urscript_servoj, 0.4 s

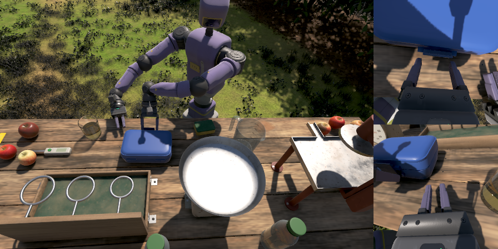R joints 71 24 -86 32 -8 48 -106, 552 -85 37, 50 82 -27, 86 -52 0, 16. L joints 93 1 -105 69 61 -89 115, 469 24 45, 42 39 -82, 68 -73 0, 56. Torso joints 345. Camera 827 511 765, -52 -39 -76, -66 75 6
servoj([1.2404, 0.4162, -1.5070, 0.5572, -0.1401, 0.8313, -1.8515]) # right
rq_move(196) # right
servoj([1.6216, 0.0235, -1.8371, 1.2020, 1.0567, -1.5488, 2.0118]) # left
rq_move(45) # left
set_torso([0.345])

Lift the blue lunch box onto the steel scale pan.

servoj([1.2364, 0.4378, -1.5059, 0.6128, -0.1415, 0.7877, -1.8537]) # right
servoj([1.6067, 0.0525, -1.8433, 1.1631, 1.0363, -1.4949, 1.9621]) # left
